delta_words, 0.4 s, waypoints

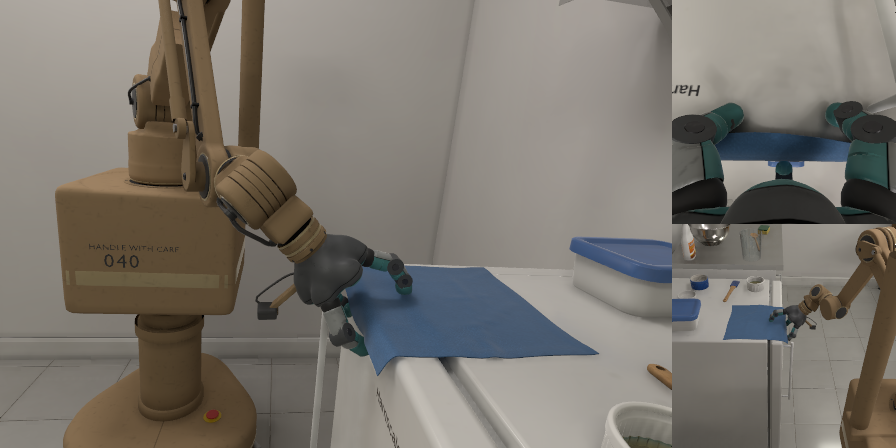R 65 239 481, 70 71 10, 22 -35 91, 92, tips 0 -56 120, 50 29 119, -49 28 120. Camera 1070, 2 25 97, 100 -9 0

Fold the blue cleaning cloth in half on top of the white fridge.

R left 2 up 10 near 1 close 7t500504500i496497500m504498500
